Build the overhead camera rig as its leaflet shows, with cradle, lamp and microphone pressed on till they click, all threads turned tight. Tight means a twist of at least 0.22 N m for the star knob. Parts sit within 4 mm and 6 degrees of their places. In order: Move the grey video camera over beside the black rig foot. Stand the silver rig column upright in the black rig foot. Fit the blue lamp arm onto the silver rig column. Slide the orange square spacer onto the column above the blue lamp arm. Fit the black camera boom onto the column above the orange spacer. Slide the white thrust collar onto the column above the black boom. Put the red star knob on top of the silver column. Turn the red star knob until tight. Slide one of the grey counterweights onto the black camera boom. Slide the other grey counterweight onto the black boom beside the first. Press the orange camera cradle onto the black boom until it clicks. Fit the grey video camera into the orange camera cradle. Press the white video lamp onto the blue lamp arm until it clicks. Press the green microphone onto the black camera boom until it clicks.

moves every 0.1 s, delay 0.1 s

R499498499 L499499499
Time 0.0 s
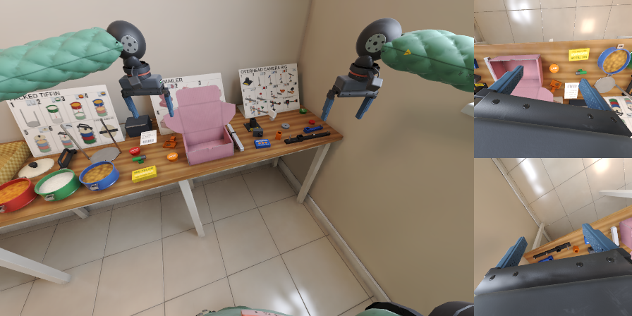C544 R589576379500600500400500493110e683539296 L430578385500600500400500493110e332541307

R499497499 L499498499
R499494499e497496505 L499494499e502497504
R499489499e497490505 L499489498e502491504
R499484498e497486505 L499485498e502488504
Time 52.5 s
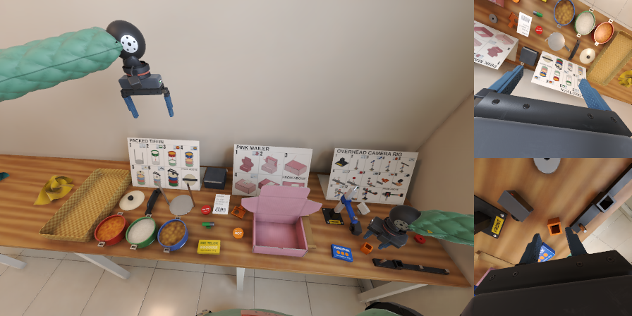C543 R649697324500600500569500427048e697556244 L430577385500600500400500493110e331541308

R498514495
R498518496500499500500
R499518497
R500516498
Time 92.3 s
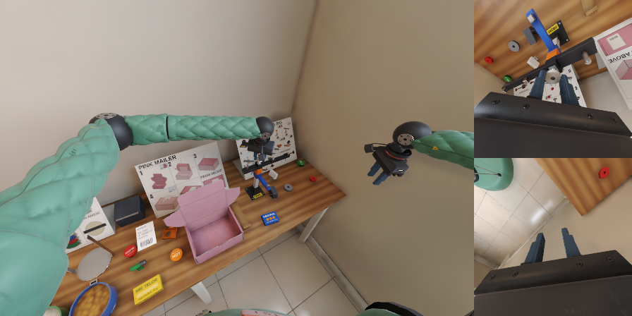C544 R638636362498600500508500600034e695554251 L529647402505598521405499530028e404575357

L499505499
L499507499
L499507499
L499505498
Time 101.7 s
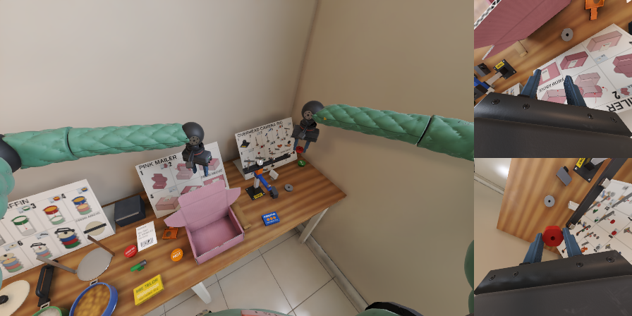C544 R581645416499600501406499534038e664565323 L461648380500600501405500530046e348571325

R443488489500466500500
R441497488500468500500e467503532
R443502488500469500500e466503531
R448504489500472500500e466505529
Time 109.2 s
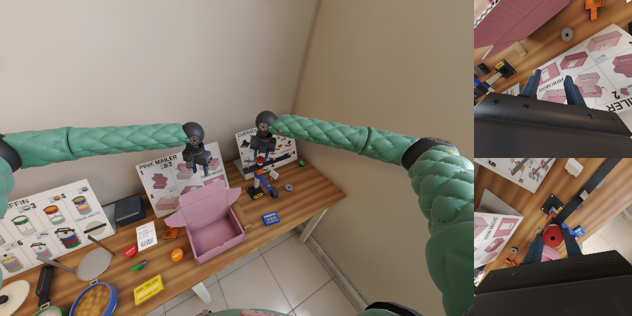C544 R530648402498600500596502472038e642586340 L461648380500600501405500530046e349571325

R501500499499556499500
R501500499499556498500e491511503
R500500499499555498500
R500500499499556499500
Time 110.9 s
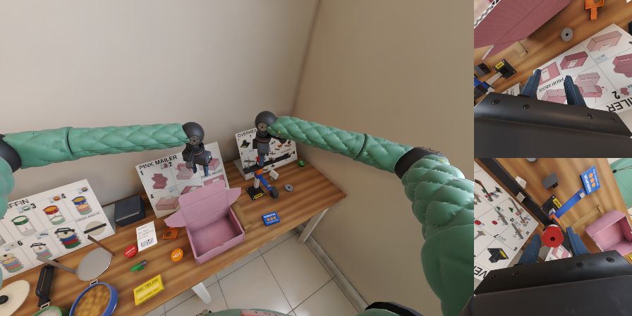C544 R530649402500600499507499400051e640593338 L461648380500600501405500530046e349570325

R500498499501446500500
R500498499500446500500e496489507
R500498499500446500500
R499498499501445500500
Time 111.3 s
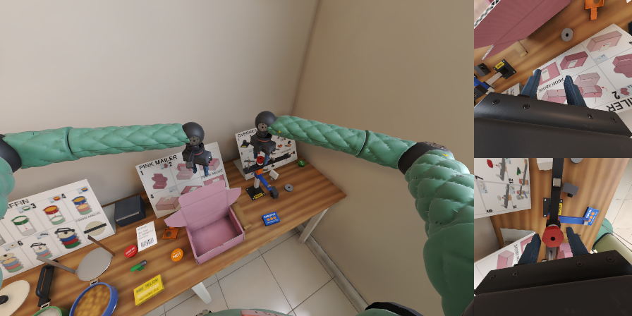C544 R531649402500600500578500437051e641588340 L461648380500600501405500530046e349571325

R500499498501445500500
R500498498500446500500
R500498499500445501500e497491505
R500498499501446501500
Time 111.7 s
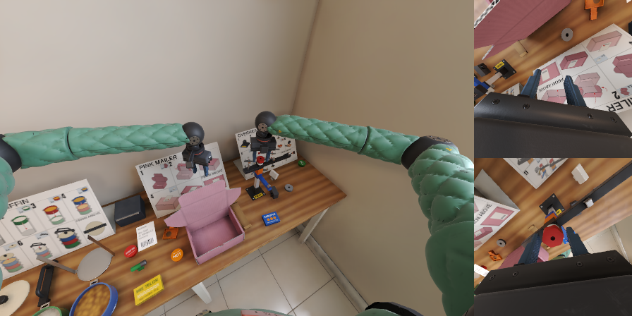C544 R531649402500600500599500515051e642584341 L461648380500600501405500530046e349570325

R500499499501445500500
R500498499500445500500
R500498499500446500500
R500499499501446500500e494493506
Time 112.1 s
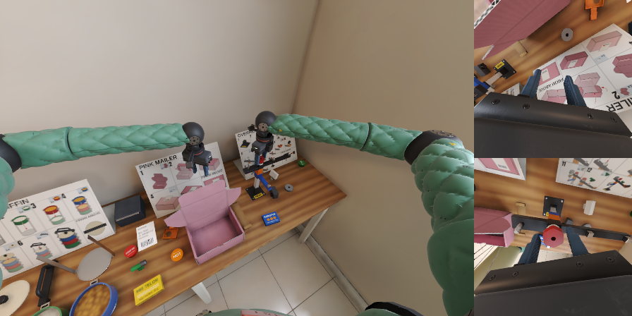C544 R530649402499600500556501583051e642580342 L461648380500600501405500530046e349570325

R500498499501446500500
R500498499500445500500
R500498498500445500500
R500498499500445501500
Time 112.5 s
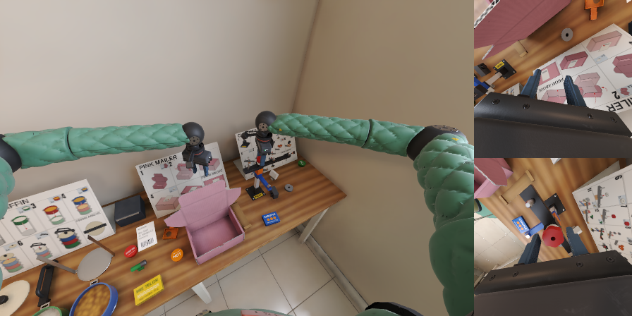C544 R531649402499600500477500597051e642577342 L461648380500600501405500530046e349571325

R500499499500445501500e495494505
R500499499501446500500
R500498499501446500500
R500498499500446500500
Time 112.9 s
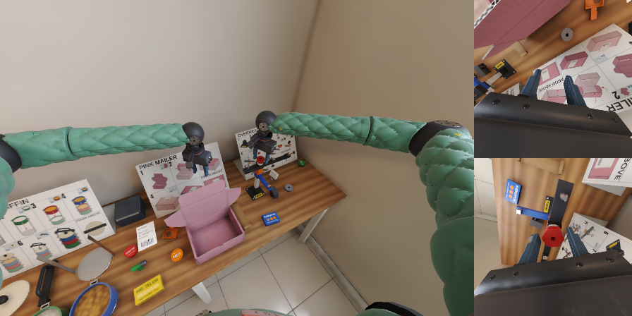C544 R531649402499600499413499549051e642573343 L461648380500600501405500530046e349570325

R500498499500445500500
R499498498501445500500e493494506
R500499498501446500500
R500498499501445500500
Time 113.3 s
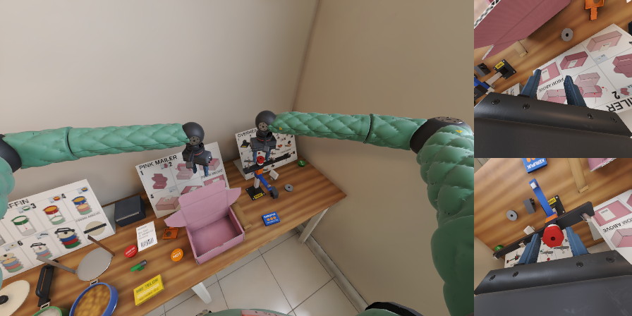C544 R530649402499600499405499470051e641571344 L461648380500600501405500530046e349570325

R500499499500458500460
R499498499500480500460
R500498499500495500460
R500498499500500500460
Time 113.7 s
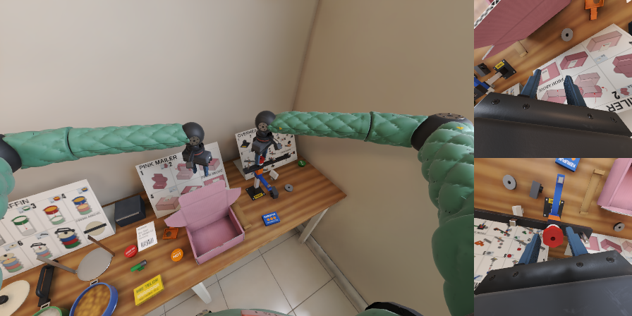C544 R530649402499600499438499422041e641569344 L461648380500600501405500530046e349571325

hold
hold
R500498498500512500500
R500499498500534500500
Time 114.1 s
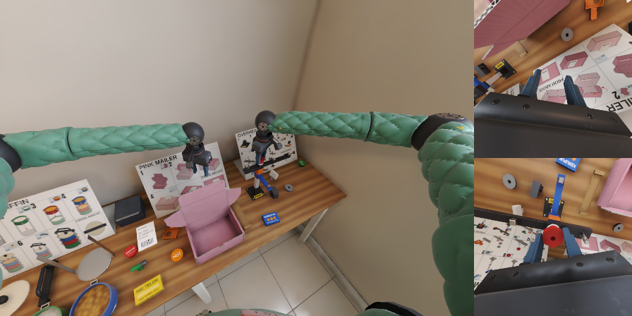C544 R531649402499600499436499423038e641569344 L461648380500600501405500530046e349571325

R500499499500550500500e496506502
R500499499500555499500
R500499499500555499500
R500499499500554499500
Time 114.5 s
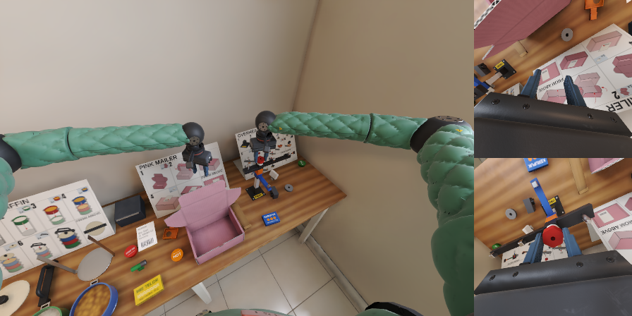C544 R530649402499600499401499486038e641571344 L461648380500600501405500530046e349571325

R501499499500555499500
R501499499500555499500e496506502
R501499499500556499500
R501499499499556499500
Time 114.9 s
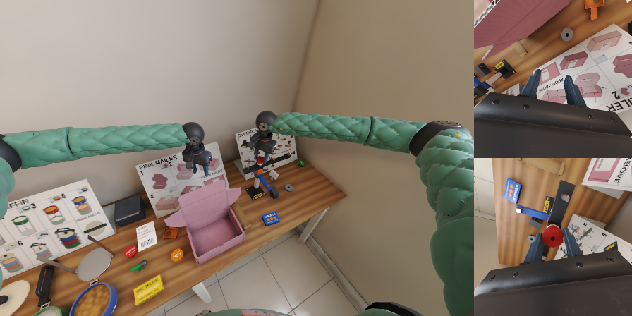C544 R530649402498600499422499563038e642574343 L461648380500600501405500530046e349571325

R501499498499555499500
R500499498499554499500
R500499498499554499500
R500499499499555499500e493509503
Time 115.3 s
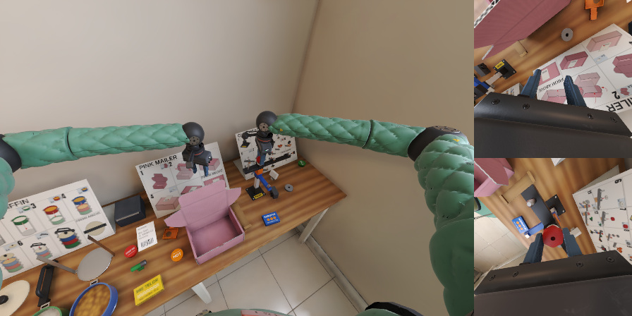C544 R530649402498600500495500600038e643577342 L461648380500600501405500530046e349570325

R500499499499554499500
R500499499499555499500
R500499498499555499500
R501499498499556499500e493508503
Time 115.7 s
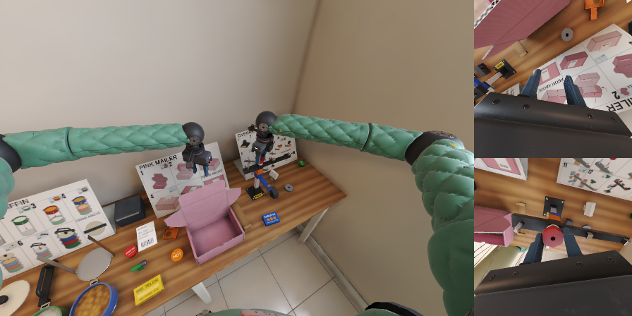C544 R530649402498600500570501571038e642581341 L461648380500600501405500530046e349571325

R501499499499555499500
R500499499499555499500
R500499498499554499500
R500499498499554499500
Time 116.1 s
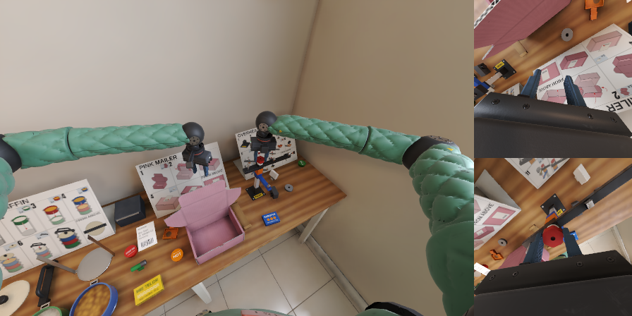C544 R530649402498600501600502496038e642584340 L461648380500600501405500530046e349571325

R501499499499556499500e492510503
R501499499499555499500
R501499499498555499500
R500499499498554498500
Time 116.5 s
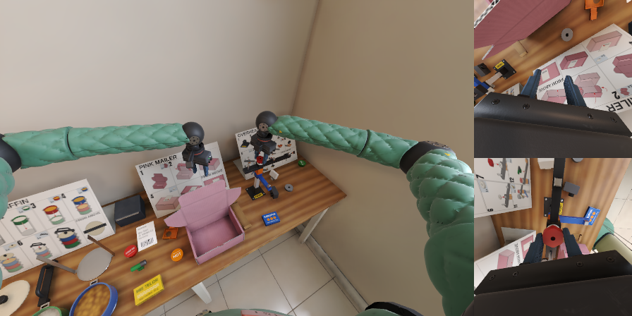C544 R530649402498600501563502423038e642588339 L461648380500600501405500530046e349570325

R500499498499554498500
R500499498499554499500e492510502
R500499498499543499500
R500499499499520499500
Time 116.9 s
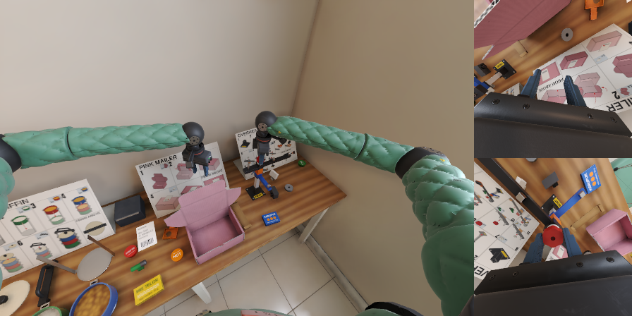C544 R530649402499600500489500401038e641593338 L461648380500600501405500530046e349570325

hold
hold
hold
R500499498500500500513
hold
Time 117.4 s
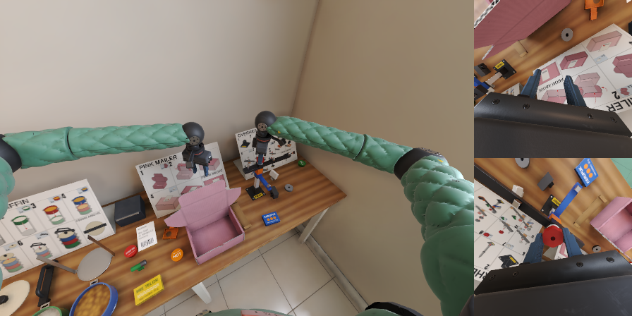C544 R530649402500600500479500402038e640594338 L461648380500600501405500530046e349570325

hold
hold
R500498499
hold
R500498499500487500500
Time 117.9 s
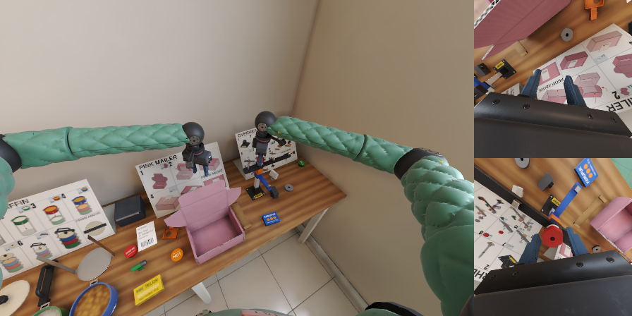C544 R530649402500600500479500402051e640594338 L461648380500600501405500530046e349570325

R500498499500465500500
R500498499500451500500
R500498499501446500500
R500499499501446500500e497490506
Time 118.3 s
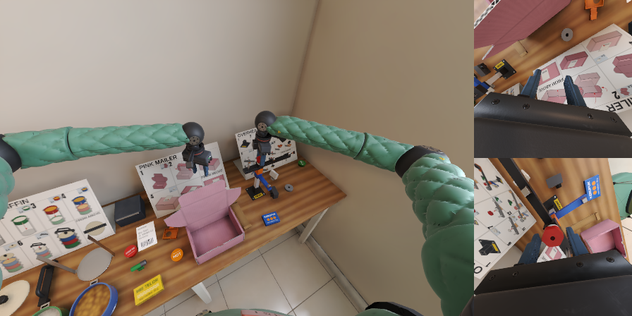C544 R530649402500600499523500403051e641592339 L461648380500600501405500530046e349570325

R500499499501446500500
R500498498500445500500
R500498498500446500500
R500498499501445501500e495491506
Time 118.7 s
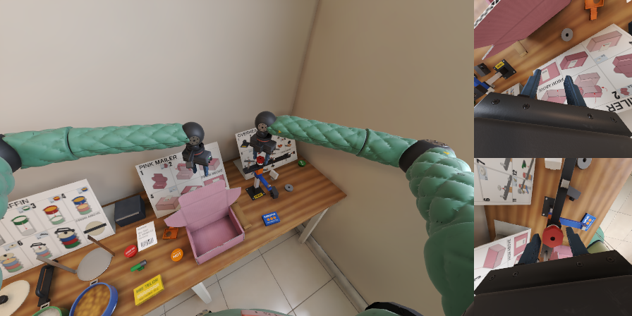C544 R530649402500600500587500451051e641587340 L461648380500600501405500530046e349570325

R500499499501445501500
R500498499501444500500
R500498499500446500500
R500498499500445500500
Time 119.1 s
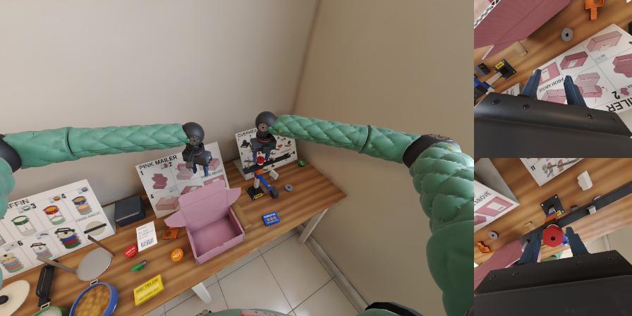C544 R530649402499600501595501532051e642583341 L461648380500600501405500530046e349571325

R500499499501445500500e495492506
R500499499501445500500
R500498498500445500500
R500498499500445500500
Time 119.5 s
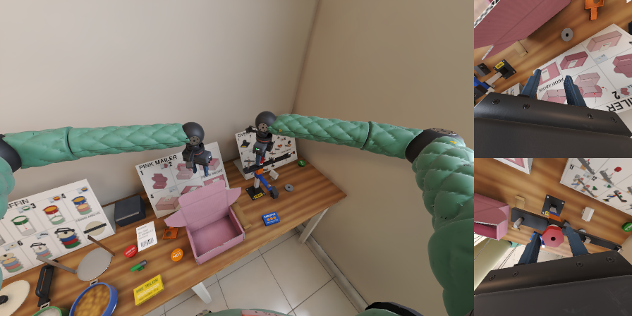C544 R530649402499600500540500592051e642579342 L461648380500600501405500530046e349570325

R500499499500445501500
R500498499500445501500e495494505
R500498499501445500500
R500498499501445500500
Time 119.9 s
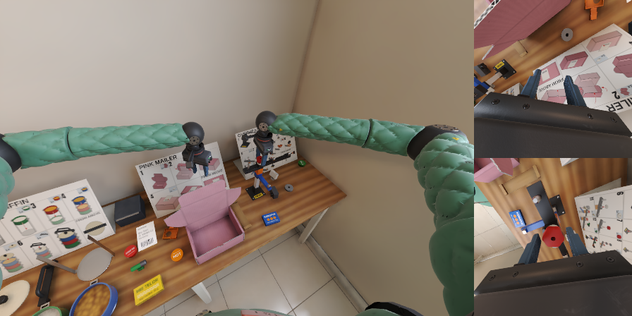C544 R531649402498600499459500591051e642576342 L461648380500600501405500530046e349570325

R499499498500445500500
R500498499500446500500e493495506
R500498499501445500500
R500498499501444500500
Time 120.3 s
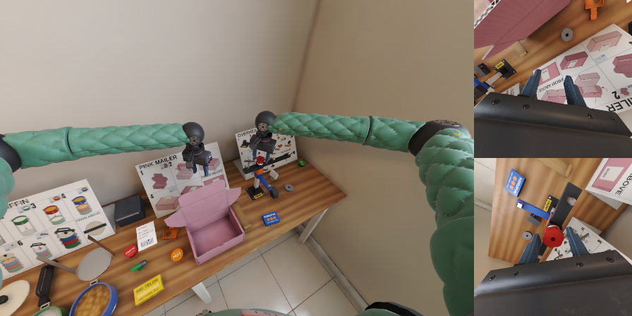C544 R530649402499600499405499532051e642573343 L461648380500600501405500530046e349570325

R500499498500444500500
R500498499500446500500e493495506
R500498499501446500500
R499499499501457500460
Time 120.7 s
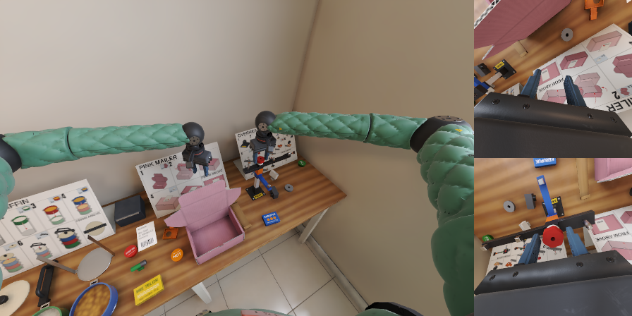C544 R531649402499600499413499451051e641570344 L461648380500600501405500530046e349570325

R499499499500480500460
R500498499500495500460
R500498499500500500460
R500498498500500500490
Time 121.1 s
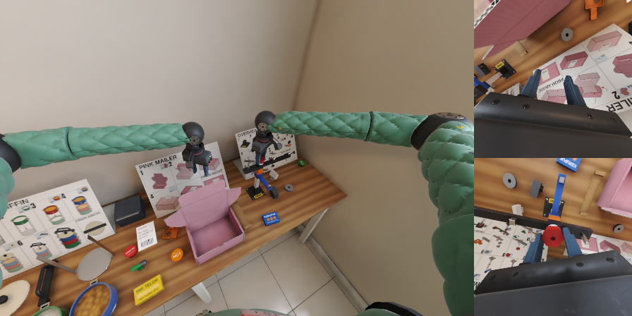C544 R530649402500600499439499421038e641569344 L461648380500600501405500530046e349570325

R500498498500500500490
R500498499500513500490
R500498499500535500500
R500498499499549500500e494507503
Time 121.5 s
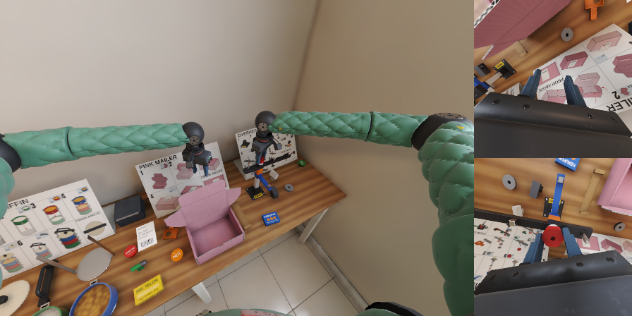C544 R530649402499600499433499426038e641569344 L461648380500600501405500530046e349570325

R500499499500554500500
R500499498500555499500
R500498499500554499500
R501499499500555499500e496506502
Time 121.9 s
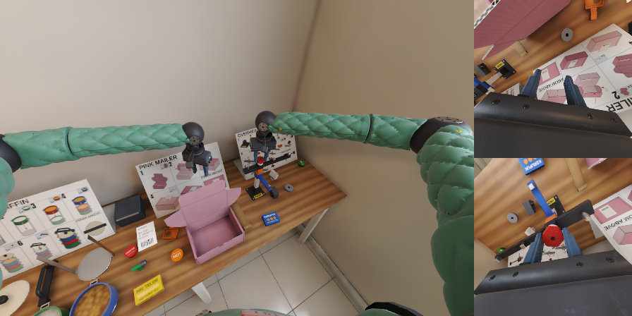C544 R530649402499600499400499495038e642572344 L461648380500600501405500530046e349570325

R501499499500554499500
R501498499500555499500
R501498499500555499500
R501499499499555498500
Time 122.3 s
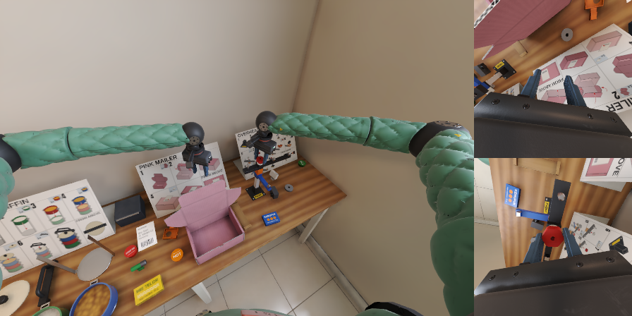C544 R530649402498600499429499571038e642574343 L461648380500600501405500530046e349570325

R500499498499555498500
R500499498499555499500e494507503
R501499498499555499500
R501499498499555499500
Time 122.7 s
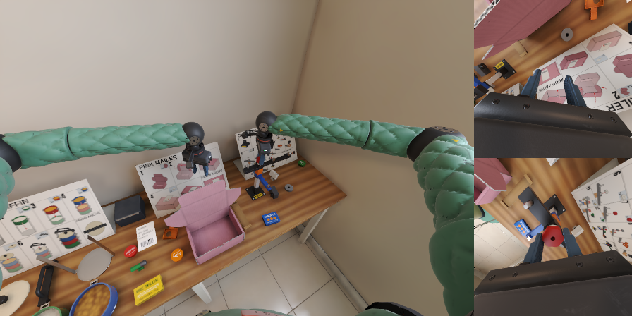C544 R530649402498600500505500600038e642578342 L461648380500600501405500530046e349570325

R500499498499554499500
R500499499499555499500
R500499499499556499500e492510503
R500499499499555499500
